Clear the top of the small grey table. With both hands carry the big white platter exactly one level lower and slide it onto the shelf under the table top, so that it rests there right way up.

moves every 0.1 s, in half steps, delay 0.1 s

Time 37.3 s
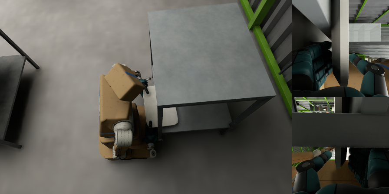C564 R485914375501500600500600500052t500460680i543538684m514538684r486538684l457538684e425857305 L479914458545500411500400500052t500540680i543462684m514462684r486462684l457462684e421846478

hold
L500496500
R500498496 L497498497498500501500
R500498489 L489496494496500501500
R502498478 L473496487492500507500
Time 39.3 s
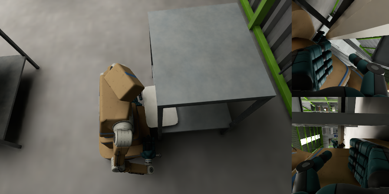C564 R479914342501500600500600500052t500460680i543538684m514538684r486538684l457538684e425852283 L458902431552485416552427545052t500540680i543462684m514462684r486462684l457462684e389842462

L510484487484500519500
L512488491486500519500
L510492494487500516500
L509494496489500515500
L510496498488500513500
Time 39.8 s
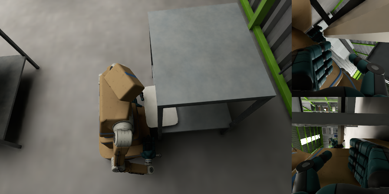C564 R479914342501500600500600500052t500460680i543538684m514538684r486538684l457538684e425852284 L461899428554483418563444553052t500540680i543462684m514462684r486462684l457462684e386841459

L510496498490500513500
L511498500492500512500
L509498501491500510500
L513498501493500509500
L522498500497498508500
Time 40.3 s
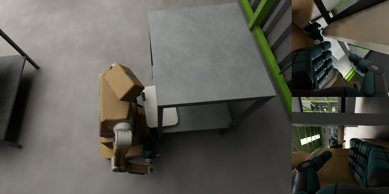C564 R479914342501500600500600500052t500460680i543538684m514538684r486538684l457538684e425852284 L464899428556482419569457558052t500540680i543462684m514462684r486462684l457462684e387842458

L530498501500498506500
L535496501501496504500
L538496502504496505500
L541496501504494505500
L552496501504494505500
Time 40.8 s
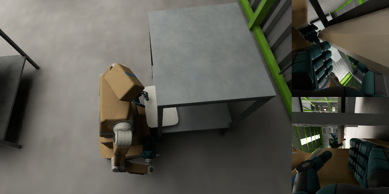C564 R479914342501500600500600500052t500460680i543538684m514538684r486538684l457538684e425852284 L472899429559486421570461559052t500540680i543462684m514462684r486462684l457462684e388842459

L558498501503492507500i500501500
L563498503503492507500
L567496501505492507500i500502500
L570496502506492509500
L567498501504490509500
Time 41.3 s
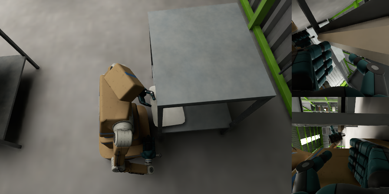C564 R479914342501500600500600500052t500460680i543538684m514538684r486538684l457538684e425852284 L489898429565493424569464562052t500540680i543462684m514462684r486462684l457462684e391844459

L565498502503490507500i500502499
L559498502503492507500
L550496502504492505500
L535498501503494503500i500503499
L511498500502498499500
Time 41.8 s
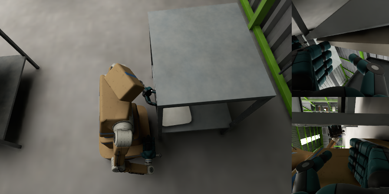C564 R479914342501500600500600500052t500460680i543538684m514538684r486538684l457538684e425852284 L504898430570500428568468566052t500540680i543462684m514462684r486462684l457462684e395846460

L480498499500502496500i500503499
L447498497499504492500i500503499
L423498496497508488500i500501500
L417498496495508487500
L424498498496508489500
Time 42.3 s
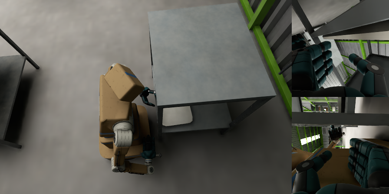C564 R479914342501500600500600500052t500460680i543538684m514538684r486538684l457538684e425852284 L493898429567495426568464564051t500540680i543463684m514463684r486463684l457463684e393845459

L447498497497506493500
L476498499i500500499
L494498500499502498500i500500499
Li500501500
Li500501500
